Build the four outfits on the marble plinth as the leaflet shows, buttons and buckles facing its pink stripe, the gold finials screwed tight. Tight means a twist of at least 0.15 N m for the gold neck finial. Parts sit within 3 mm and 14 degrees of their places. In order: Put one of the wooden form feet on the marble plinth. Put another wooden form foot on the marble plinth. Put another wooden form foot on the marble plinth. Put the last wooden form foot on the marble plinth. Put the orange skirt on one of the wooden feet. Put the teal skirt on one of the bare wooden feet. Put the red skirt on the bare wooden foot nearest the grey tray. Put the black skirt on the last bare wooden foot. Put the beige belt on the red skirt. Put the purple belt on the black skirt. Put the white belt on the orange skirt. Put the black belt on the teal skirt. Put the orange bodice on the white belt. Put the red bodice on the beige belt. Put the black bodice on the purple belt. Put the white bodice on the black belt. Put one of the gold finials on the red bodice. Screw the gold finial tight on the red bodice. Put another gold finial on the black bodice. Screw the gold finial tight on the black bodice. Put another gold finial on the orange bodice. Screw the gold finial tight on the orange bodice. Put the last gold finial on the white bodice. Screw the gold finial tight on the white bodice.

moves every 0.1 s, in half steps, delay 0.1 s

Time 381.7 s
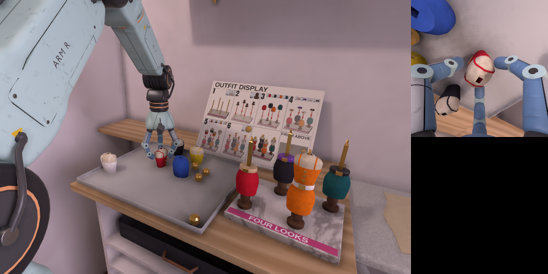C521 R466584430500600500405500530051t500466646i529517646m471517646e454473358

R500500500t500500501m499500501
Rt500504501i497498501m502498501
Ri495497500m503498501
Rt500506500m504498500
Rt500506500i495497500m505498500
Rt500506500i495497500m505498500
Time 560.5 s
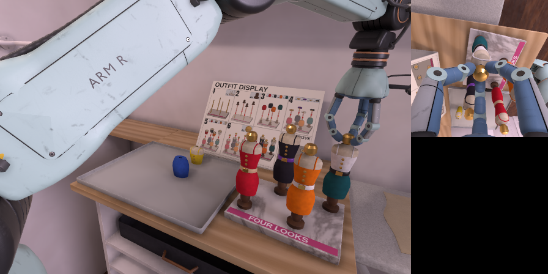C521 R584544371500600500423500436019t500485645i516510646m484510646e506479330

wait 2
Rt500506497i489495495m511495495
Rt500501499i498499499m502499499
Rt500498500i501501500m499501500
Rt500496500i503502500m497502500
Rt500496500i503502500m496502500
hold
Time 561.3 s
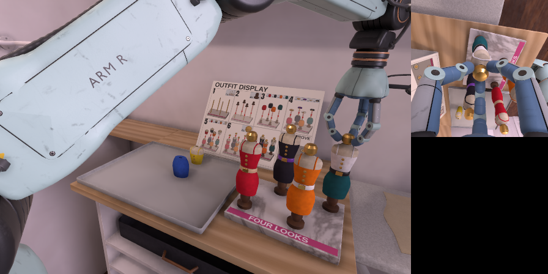C521 R584544371501600500423500436025t500481646i518511647m482512647e506479330

Rt500498500
Rt500498501m499500500
R500500500500484500500t500496501i503501500m498500500
R500502500500440500500t500496501
R498502502500404502500i502501500
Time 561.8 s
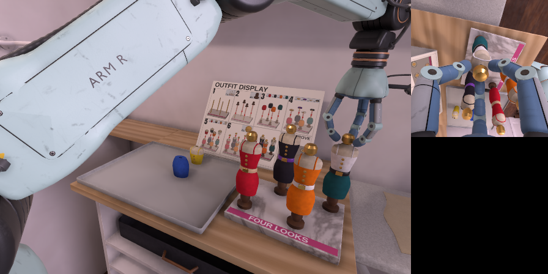C521 R584544371501600500431500428032t500476646i521512647m479513647e506479330

R498502500500392502500
R500500500500392500500t500499500
R500500498500390500500
R498500498500392502500
R500500498500392502500
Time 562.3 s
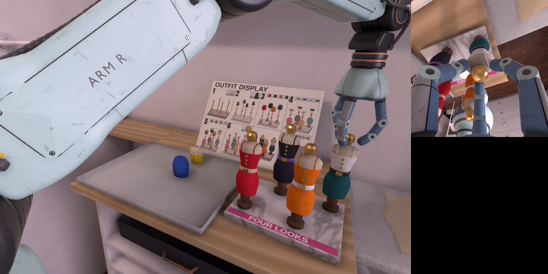C521 R583544371501600499526499403036t500474647i522513647m478513647e506479330

R502500500500390502500
R502500500500390500500
R500500500502390500500
R500500502500390502500
R500500502500390502500
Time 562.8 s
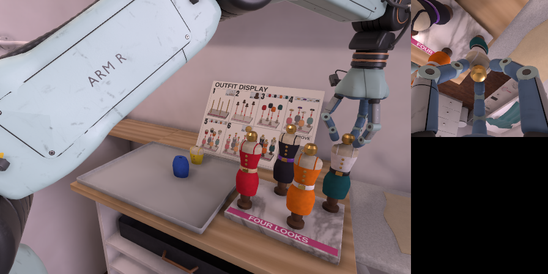C521 R583544371501600500596499473036t500474647i522513647m478513647e506478330

R500500502500392502500
R500498500500392500500
R500500500500390500500
R500500500500388502500
R500500502500390502500
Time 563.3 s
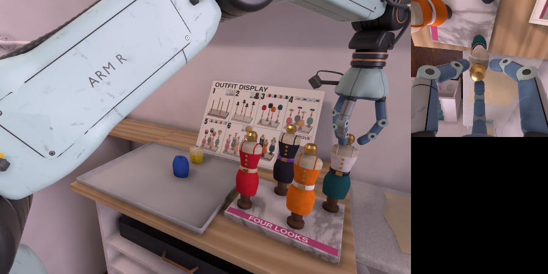C521 R583544371501600500572500570036t500474647i522513647m478513647e506479330

R500500502500392500500
R498500500500392500500
R498500500500390502500
R498500500500390502500
R498502500500390500500
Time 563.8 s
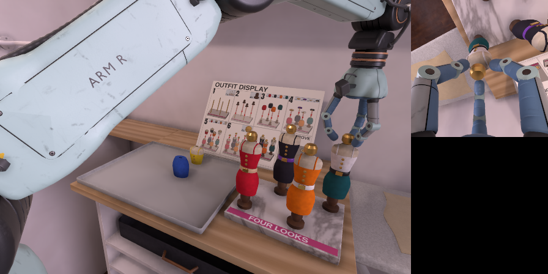C521 R583544372500600500476500597036t500474647i522513647m478513647e506479330

R498500500500392500500
R498500498500390500500t500502499i498499499m502499499
R500500498500388500500t500506498i493496497m507496497
R500500498500390500500t500502499i498499499m502499499
R500498500500390500500t500505499i494496498m506496498
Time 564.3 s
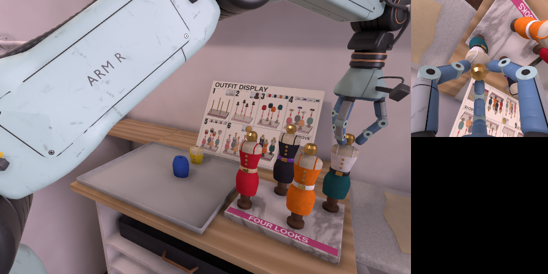C521 R583544371501600500404501529028t500478645i519511645m481511645e506478330

R500498500500408502500t500498502i503501502m497502502
R500500500500450500500t500501500i498499500m502499500
Rt500497501i504502502m496502502
Ri502501501
R500500500500500500500t500503501i497499501m502499501
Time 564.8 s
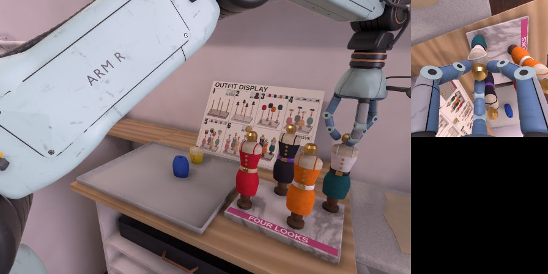C521 R583544371501600500403501476028t500477646i519511646m481511646e505478330

Ri496498500
Rt500505500i495497500m505498500
Rt500503500i498498500m505497500
Rt500500499i500499500m505497500
Rm502498500
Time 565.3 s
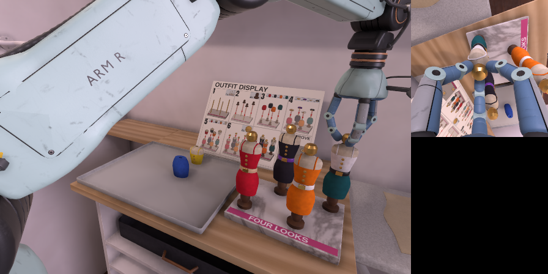C521 R583544371501600500403501476022t500480647i517510647m485509647e505478330

Rt500507498i492495497m505497497
Rt500511496i486492493m510494494
Rt500512496i486492493m511494494
Rm511494494
hold
Rm512493493
Rt500511495i486491492
R500498500500518500500
R500498500500560500500i485490492
R500500500500594500500m513492493
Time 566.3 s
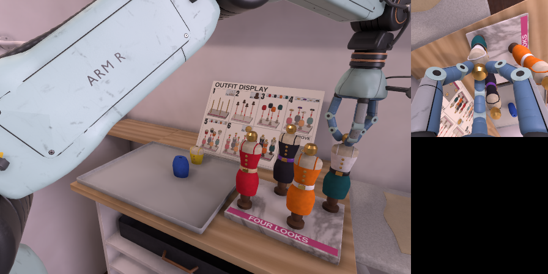C521 R583544371501600500401501488019t500482647i516509647m487508646e506478330

R500500500500608500500t500513494i483490491m514491492
R500498502500610500500t500514494i483489490m515491491
R500500502500610500500
R500500502500610498500
R498498502500610500500
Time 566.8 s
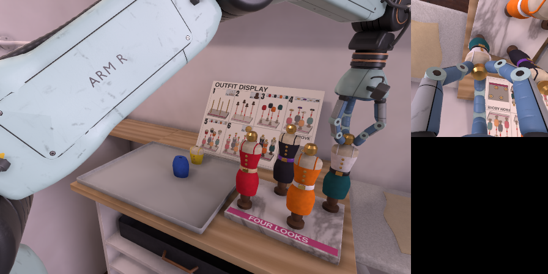C521 R583544371501600500437500578019t500481647i516509647m487508646e506478330

R498498502500610500500
R500500502500608500500
R498500502500608500500
R498500502500608500500
R498500502500610498500
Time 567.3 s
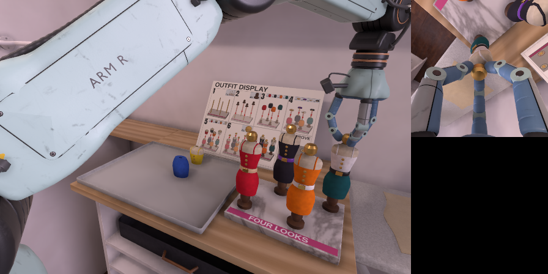C521 R584544371500600500535500594019t500481647i515509647m486507646e506479330

R498498502500610498500
R498500504500610500500
R500500504502610500500
R500498504500610498500
R500498504500610498500
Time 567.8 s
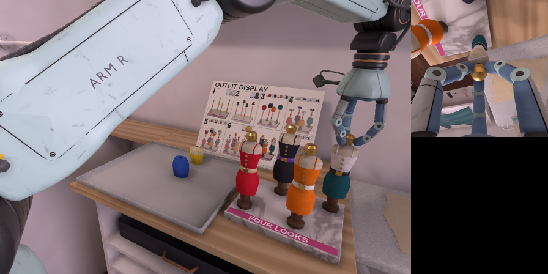C521 R584544371500600500599500517019t500481647i515509647m486507646e507479330

R500500504500608498500
R500500504500610498500
R500500504500610498500
R500500504500610498500t500514493i485488491m517491490
R500500502500610498500
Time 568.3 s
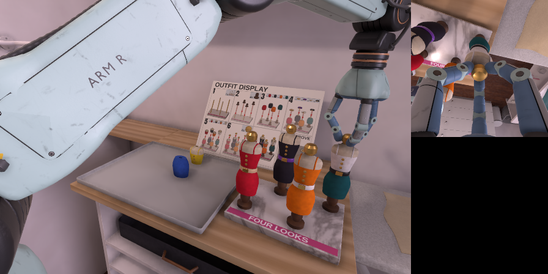C521 R583544371500600499565500424019t500482647i515510647m486508647e506479330

R500498502500610498500
R502498502500608498500
R502500502500610498500
R502500502500612498500
R500498502500612498500
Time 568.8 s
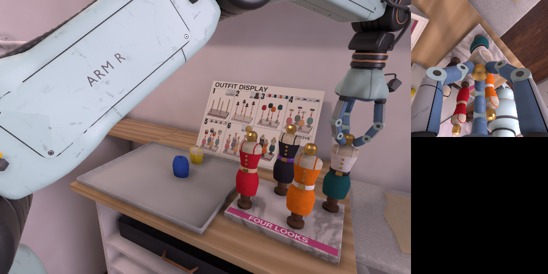C521 R583544371500600500466500406019t500482647i515510647m486509646e506478330

R500498502500592498500
R502498500500548500500
hold
R502500500500502500500
hold
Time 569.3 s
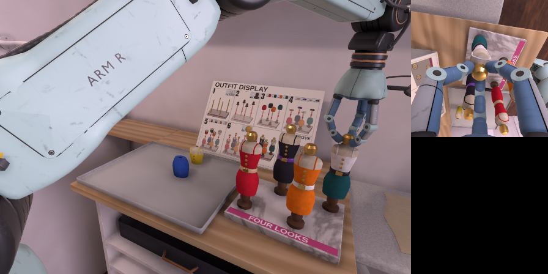C521 R583544371500600500423500436019t500482646i516510647m487509646e506478330

R500498500
Rt500508497i490493495m509494495
Rt500501499i498499499m502499499
Rt500498500i501501500m499501500
Rt500496500i503502500m497502500
Rt500495500i505502500m494503500
Ri504502499m494503500
Rt500498500i502501499m496502500
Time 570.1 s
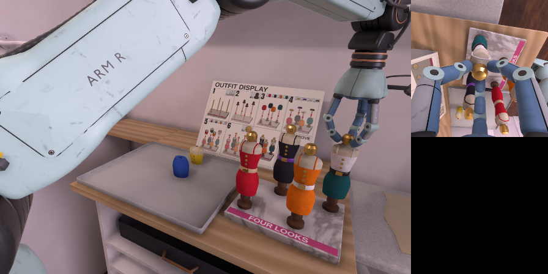C521 R583544371500600500423500436027t500478647i519512647m483511647e506478330

Rm498500500
R500500500500482500500t500498500i501501500m498501500
R500500498500440500500
R502500498500404500500
R502500500500394500500i501500500m499500500
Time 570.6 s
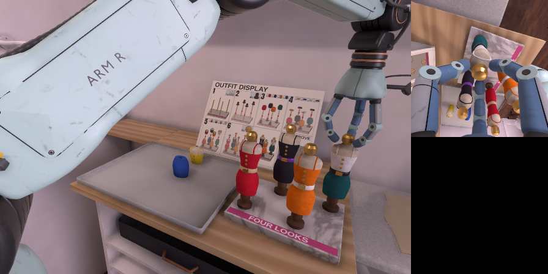C521 R583544371500600500438500422035t500475647i522513646m479513647e506478330

R502500500500390502500
R500498500500390502500
R500500500500392500500
R500500500500390500500
R502500500500392502500
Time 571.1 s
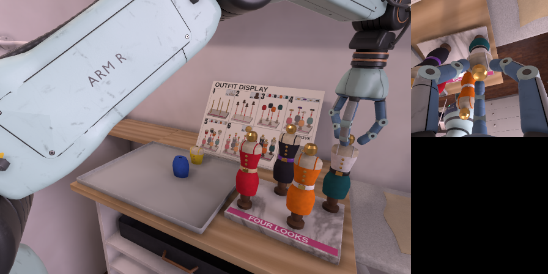C521 R583544371501600500536499407036t500474647i522513647m478513647e506478330

R502500500500392502500
R502500500500390502500
R500500502500390502500
R500500502500390500500
R500500502500390500500
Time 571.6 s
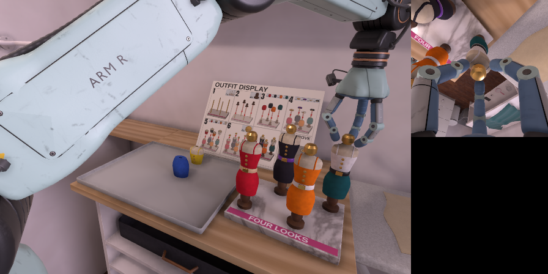C521 R583544371500600500599500483036t500474647i522513647m478513647e506479330

R500500500500392502500
R500500500500390502500
R500500500500390502500
R498500502500390500500
R498500502500390500500
